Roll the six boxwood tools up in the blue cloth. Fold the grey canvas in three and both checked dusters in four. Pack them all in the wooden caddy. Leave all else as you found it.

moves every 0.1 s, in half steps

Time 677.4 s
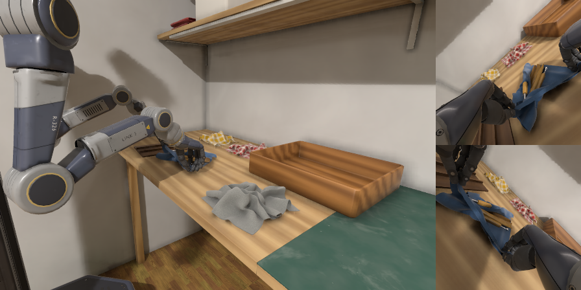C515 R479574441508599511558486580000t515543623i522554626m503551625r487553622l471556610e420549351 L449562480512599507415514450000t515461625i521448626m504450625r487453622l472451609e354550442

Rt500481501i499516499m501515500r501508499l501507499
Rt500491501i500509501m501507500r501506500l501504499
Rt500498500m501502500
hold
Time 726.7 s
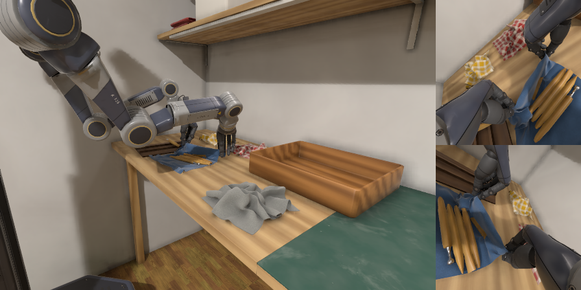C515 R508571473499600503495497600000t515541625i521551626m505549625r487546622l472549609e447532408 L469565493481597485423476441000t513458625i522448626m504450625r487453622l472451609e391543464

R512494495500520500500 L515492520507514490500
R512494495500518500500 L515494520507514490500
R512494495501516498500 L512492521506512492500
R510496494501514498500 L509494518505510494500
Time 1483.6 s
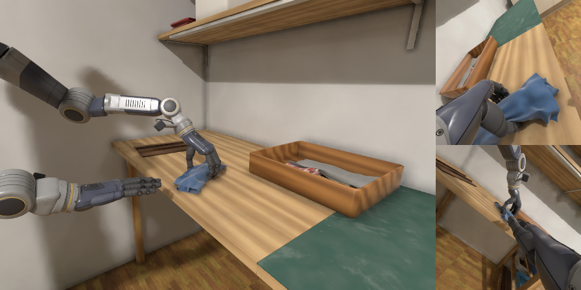C515 R447583381536588532566452558030t555604574i527644597m504653602r483645598l460623585e356529299 L490575428502600500409502542051t516485624i521420626m504419625r488420622l473423609e389521442

R496528503502502496500 L501498480500518500500
R496528503502502496500 L500498482500518500500
R496526503501504498500 L501500485500516500500
R496522503 L501500485500516500500
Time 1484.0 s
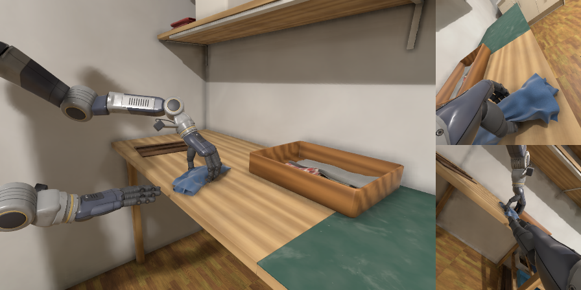C515 R446589382538587532566450556030t555604574i527644597m504653602r483645598l460623585e356530301 L491575425502600499416502553051t516485624i521420626m504419625r488420622l473423609e392520440

R498512504 L499498488
R497504501
hold
L498500499
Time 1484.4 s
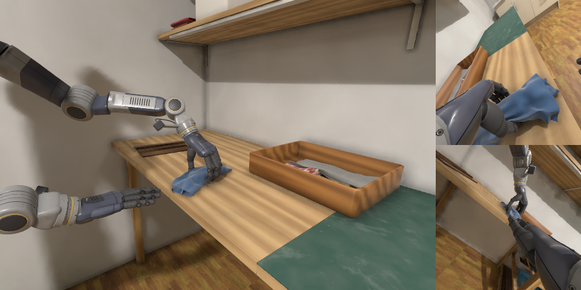C515 R446590382538587532566450556030t555604574i527644597m504653602r483645598l460623585e357531301 L491575424501600499417502556051t516485624i521420626m504419625r488420622l473423609e393519440

hold
hold
R500500500
L497502501
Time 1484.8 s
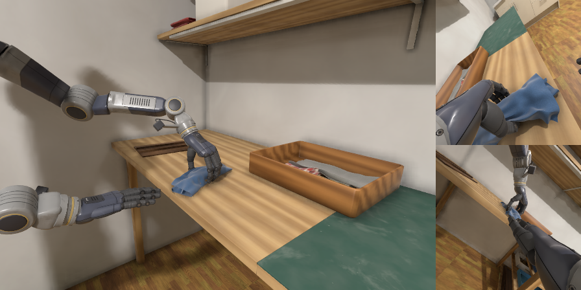C515 R446590382538587532566450556030t555604574i527644597m504653602r483645598l460623585e357531302 L491575424501600499417502556051t516485624i521420626m504419625r488420622l473423609e393519440

R500500500
hold
hold
hold
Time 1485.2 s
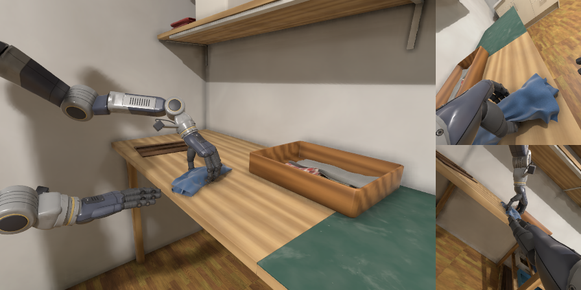C515 R446590382538587532566450556030t555604574i527644597m504653602r483645598l460623585e357531302 L491575424502600499417502556051t516485624i521419626m504419625r488420622l473423609e393519440

hold
hold
hold
hold
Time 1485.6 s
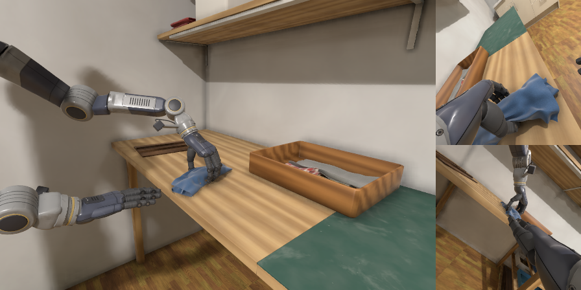C515 R446590382538587532566450556030t555604574i527644597m504653602r483645598l460623585e357531302 L491575424502600499417502556051t516485624i521419626m504419625r488420622l473423609e393519440

hold
hold
hold
hold
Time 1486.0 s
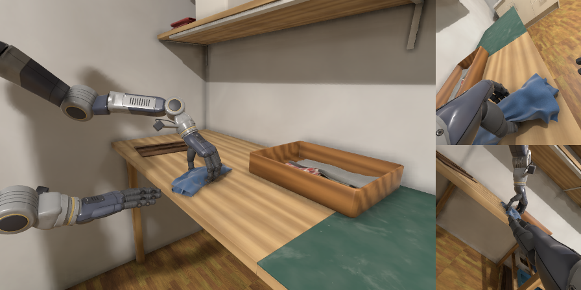C515 R446590382538587532566450556030t555604574i527644597m504653602r483645598l460623585e357531302 L491575424502600499417502556051t516485624i521419626m504419625r488420622l473423609e393519440

hold
hold
hold
hold
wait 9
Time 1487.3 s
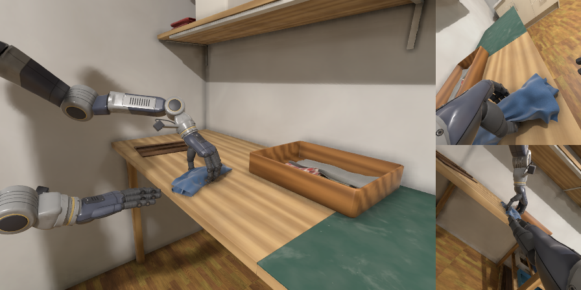C515 R446590382538587532566450556030t555604574i527644597m504653602r483645598l460623585e357531302 L491575424502600499417502556051t516485624i521419626m504419625r488420622l473423609e393519440

hold
hold
hold
hold
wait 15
